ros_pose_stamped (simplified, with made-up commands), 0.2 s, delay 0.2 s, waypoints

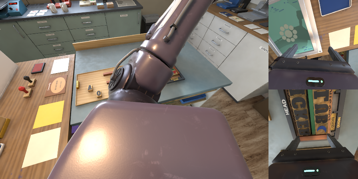R -6 -618 900, 0 0 -100, -36 93 0, 95. L 507 70 1037, 0 0 -100, 0 -100 0, 110. Base. Head -85 53. Camera 60 -76 1424, 5 -59 -80, -100 -9 0
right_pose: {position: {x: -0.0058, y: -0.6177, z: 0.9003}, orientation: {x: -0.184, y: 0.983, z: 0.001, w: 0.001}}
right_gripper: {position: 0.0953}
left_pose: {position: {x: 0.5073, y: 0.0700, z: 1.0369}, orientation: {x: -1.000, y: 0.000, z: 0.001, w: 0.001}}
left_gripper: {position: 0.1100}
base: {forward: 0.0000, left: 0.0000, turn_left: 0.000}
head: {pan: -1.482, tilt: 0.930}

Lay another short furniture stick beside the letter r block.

right_pose: {position: {x: -0.0058, y: -0.6174, z: 0.8936}, orientation: {x: -0.187, y: 0.982, z: 0.000, w: 0.000}}
right_gripper: {position: 0.1013}
left_pose: {position: {x: 0.5066, y: 0.0694, z: 1.0374}, orientation: {x: -1.000, y: 0.000, z: 0.000, w: 0.001}}
base: {forward: -0.0007, left: 0.0001, turn_left: -0.001}
head: {pan: -1.480, tilt: 0.930}
